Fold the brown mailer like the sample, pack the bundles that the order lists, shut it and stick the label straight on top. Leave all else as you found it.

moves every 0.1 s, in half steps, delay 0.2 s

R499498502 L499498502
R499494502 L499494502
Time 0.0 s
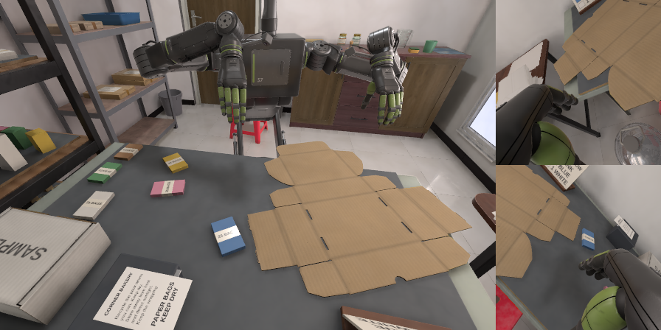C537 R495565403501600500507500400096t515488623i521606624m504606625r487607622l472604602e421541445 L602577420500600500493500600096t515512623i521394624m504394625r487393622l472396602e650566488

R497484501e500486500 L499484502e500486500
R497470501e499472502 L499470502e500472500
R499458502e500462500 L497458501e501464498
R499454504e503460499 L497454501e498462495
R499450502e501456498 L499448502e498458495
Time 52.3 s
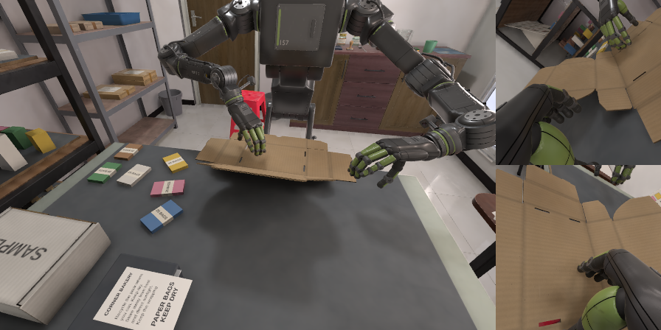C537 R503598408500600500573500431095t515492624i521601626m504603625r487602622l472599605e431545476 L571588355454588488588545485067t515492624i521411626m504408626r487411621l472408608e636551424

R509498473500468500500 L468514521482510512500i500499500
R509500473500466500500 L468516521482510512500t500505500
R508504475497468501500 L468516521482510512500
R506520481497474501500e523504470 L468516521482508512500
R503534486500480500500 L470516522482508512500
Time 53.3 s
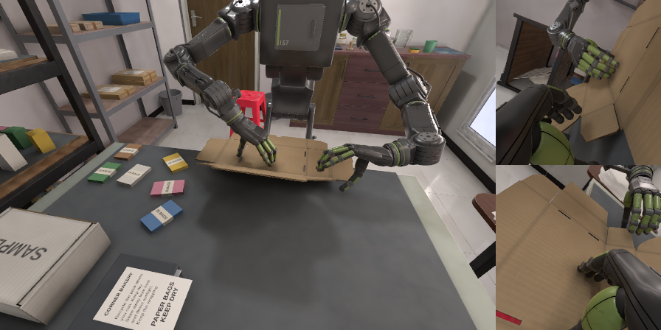C537 R507603397501600499595498468096t516490624i521601626m504601624r487602622l472599605e440546464 L555596364434571473574553459067t515494625i521412626m504412625r487411621l472409609e632562431

Rt499503501
Rm499503502 L499498502500500500500
hold
Rt498504501i499502499m499504502
hold
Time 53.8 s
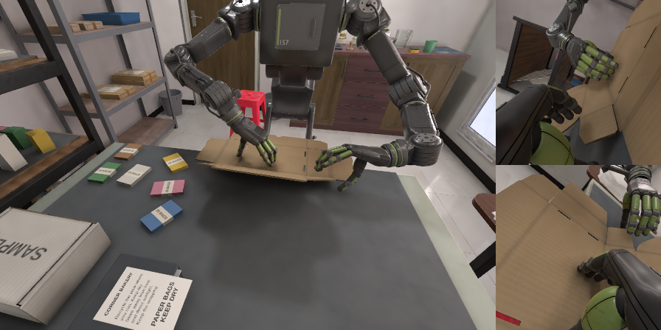C537 R507603397502600499595498468096t516490624i521601626m505601625r487602622l472600605e440546464 L554596364434571474574553458067t515494625i521412626m504412625r487411621l472409609e632562430

Rt498504501i500501500
Rt498504501m499505501 L499500497
hold
Rt498504501
Rm498505500
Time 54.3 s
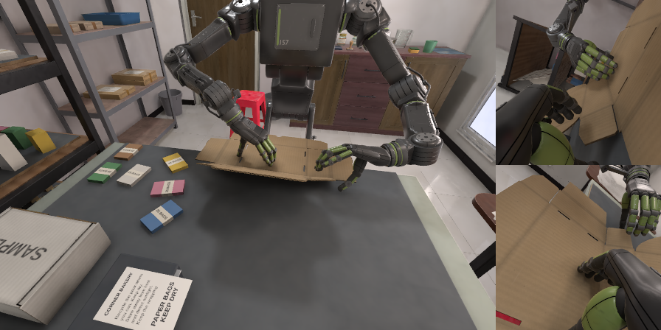C537 R507602397502600499595498468096t516490624i521601626m504601626r487602622l472600605e439546464 L554596364434571474574553458067t515494625i521412626m504412625r487411621l472409609e631562430

Rt498505501
Rm498506500
R500520500t498505501 L503498497
R501520496 L505498493
R504520489503498503500t497505501 L508500490500498500500
R507520483 L509500489500496500500
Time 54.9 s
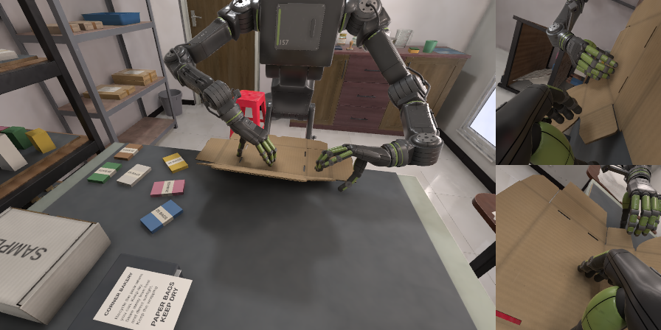C537 R507602397502600499595498468096t516490624i521602626m504602625r487602622l472600605e440546463 L555596363434571473574553458067t515494625i521412626m504412625r487411621l472409609e631562430

R508518480500496504500t495507502m498505501 L512500486500496500500
R507518477502496505500t494509502m497505501 L513500484500496500500
R507518477502496505500 L510500485502496501500
R505520483t496510503i500496501m498498501 L509500489
R502520490t498517504i500492502m499494501 L505500493500498500500
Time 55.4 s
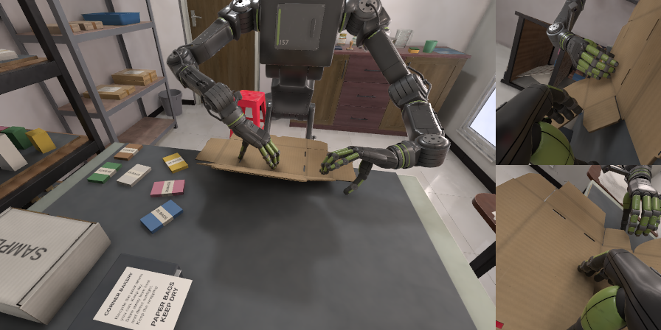C537 R509603392502600499596498472096t517489624i521602626m505604625r487602622l472600605e444547459 L558596360435570471575553461067t515494625i521412626m504412625r487411621l472409609e631561429

Rt497523504i500489502m499492501
Rt496521504i499493502m499493501
Rt496514503i499497501m499496501
Rt496510502i499500500m499497501
Rt496507502i500501500m499498501
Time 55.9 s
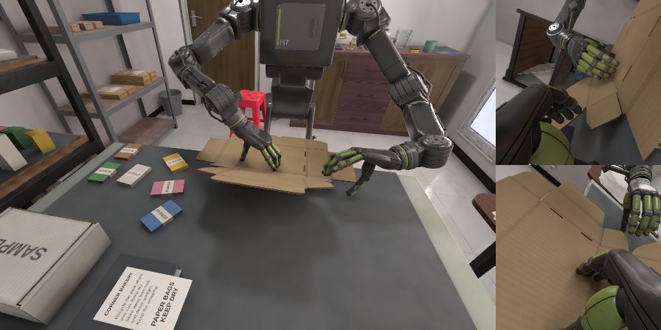C537 R509602391501600499596498472093t520491624i521597627m505602625r488602622l472600604e445547458 L558596359435570471575553462067t515494625i521412626m504412625r487411621l472409609e631561429

R496518499t495505501i500503499
R490510498501504503500t495504501m499499501
R483500495501508503500t495505501
R476496486t496503501
R471496480t496501500i500501500
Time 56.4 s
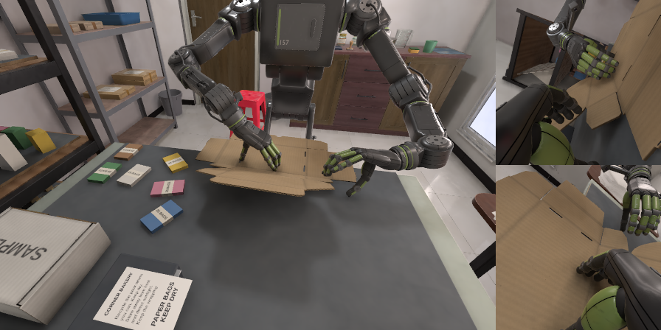C537 R508602391501600500596499471094t519492625i521600626m505603625r488603622l472600604e444546458 L558596359435570471575553462067t515494625i521412626m504412625r487411621l472409609e631561429

R484496476499504502500
R495496474t499498500i500501500
R502496479
R502498486500500500500i500501500m500501500
hold
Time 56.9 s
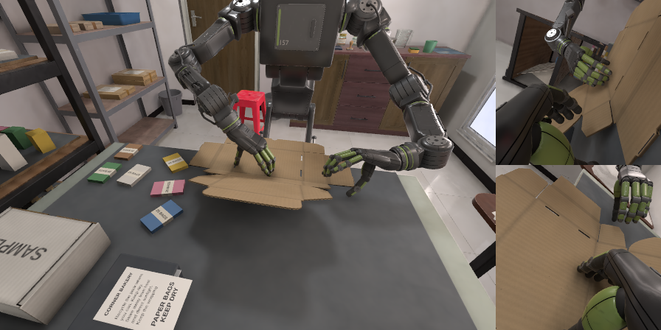C537 R505602384500600500595500468094t515492624i521601626m504601626r488602622l472600604e447546456 L558596359435570471575553462067t515494625i521412626m504412625r487411621l472409609e631561429

R501498498
Rr500501499
hold
hold
L500498504
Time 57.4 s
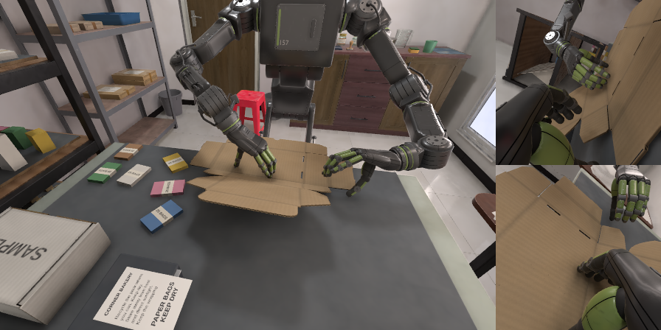C537 R505602383500600500595500468094t515492624i521601626m504602626r488603621l472600604e448546455 L558596359435570471575553462067t515494625i521412626m504412625r487411621l472409609e631561429

hold
R500498504r499500501
hold
hold
Rr500499500
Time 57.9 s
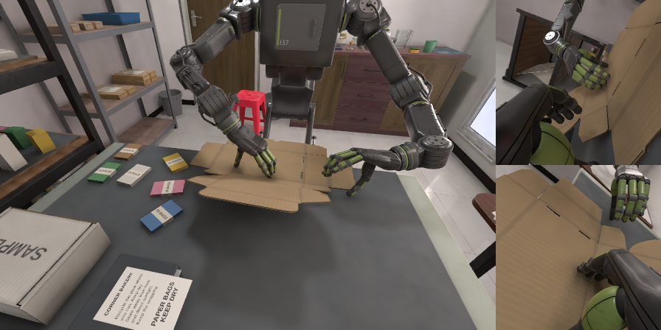C537 R505602383500600500595500468094t515492624i521601626m504602626r487603622l472600604e448546455 L558596359435570471575553462067t515494625i521412626m504412625r487411621l472409609e631562429

hold
L499496504
hold
hold
R497498514r501500500 L492498499500502500500
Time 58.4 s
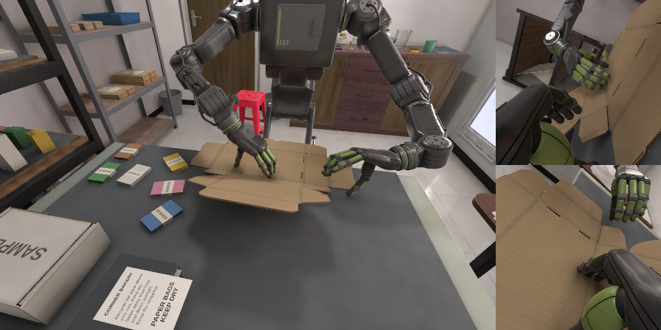C537 R505602383500600500595500468094t515492624i521601626m504602626r487603622l472600604e448546455 L558596359435570471575553462067t515494625i521412626m504412625r487411621l472409609e632562430

R493498527 L481498493500504500500
R492504536500502500500 L471496486500506500500
R492510536 L467496485500506500500
R495514524r499500500 L471498486500504500500
R497520512t501499500 L480498490
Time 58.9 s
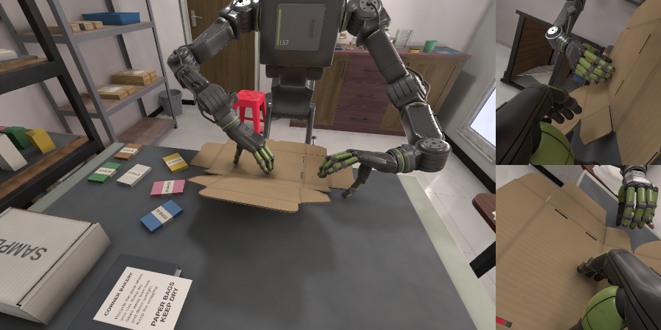C537 R504602389501600499594499467095t514492624i521601626m504604625r488603622l472600604e443546460 L553596356434570473574554459067t515494625i521412626m504412625r487411621l472409609e624560425

Ri500502499m501497500 L491498494498502499500
hold
Rt503499500i500503499 L499498502500500500500
Rm502497501
Rt504500500i500505498 L499498502
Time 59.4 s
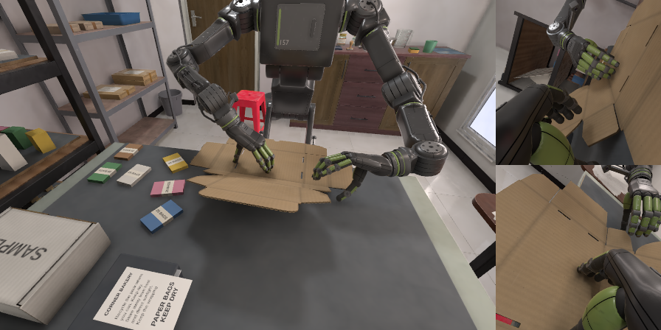C537 R504603389501600498594499467096t513491624i521600626m503604624r487603622l472600604e443547460 L551596355434570474573553458067t515494625i521412626m504412625r487411621l472409609e620558423

R497520507 L497498503
R497526507t504500500 L483500506501502503500
R496534509t504501501i500505498m502496502 L471500512502504505500
Rt504502501i500506498 L475486529505506509500
Ri500507497 L486470546511506511500
Rt504503501i500507497 L495462556513506510500
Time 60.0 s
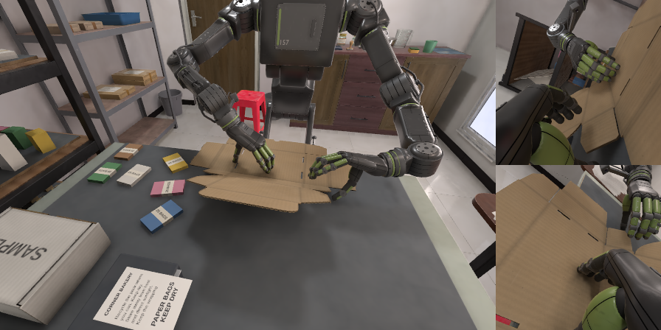C537 R504603389501600498594498467096t514489623i521599626m504603624r487603622l472600604e443547460 L547595357432569476571556457067t515494625i521412626m504412625r487411621l472409609e619560424

Rt504503501i500506497m501497502 L492460562517506505500e549514528
L477462558521506502500e534504518
Rt504504501i500504498 L461468549523508501500
Rt504505502i500501500 L444476531519508506500
Ri501500500m500497502 L431488515513508510500
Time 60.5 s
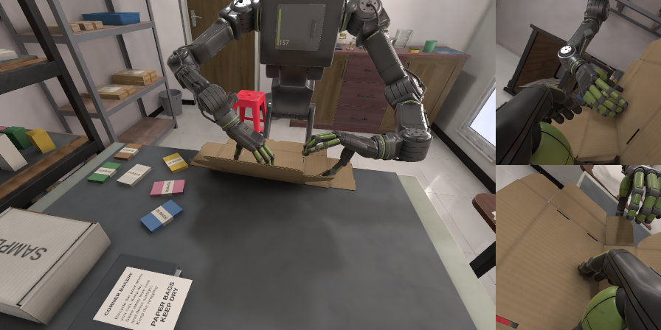C537 R504603389501600497594498467096t515489623i521603625m505602625r487603622l472600604e443547460 L543586372427568490566566463069t514496624i521412626m504412625r487411621l472409609e628563429

Rt505506502i501500500 L427504499509506510500t501498500
Ri500499500 L432516488504504510500
L448520485501502507500
R496536511t505506501m500497502 L466512488500500504500
L499498497504498501500
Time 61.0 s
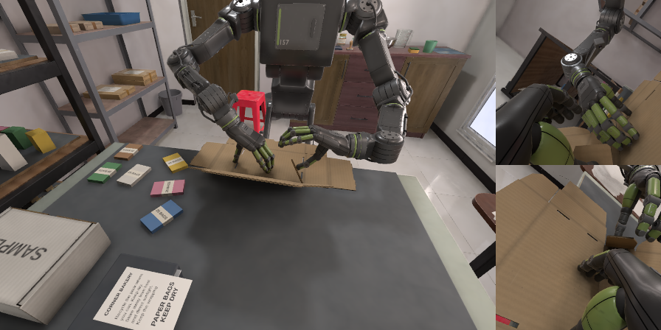C537 R504603389501600497594498467096t515490624i521602625m504603625r487603622l472600604e443547460 L526586374422562501558574466067t515494624i521412626m504412625r487411621l472409609e611564425

Rt505507502m500497503 L531480508507494499500
L564468517512490496500t500501500e588510527
Rt505507502 L582462527517484496500e609508540
Rm500496502 L581472541518476499500e617512562
Rt504506501 L568486562517472500500e613516582
